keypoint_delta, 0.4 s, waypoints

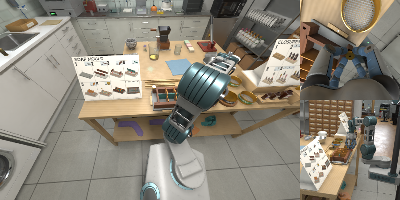R 324 520 389, -1 100 0, -15 0 -99, 26, tips 0 -23 157, 23 0 157, 0 22 158, -22 0 158. Base. Camera 605, 0 80 60, 100 0 0

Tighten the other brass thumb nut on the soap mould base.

R500499500500501506501501493t500497500i502500500m500503500r497500500
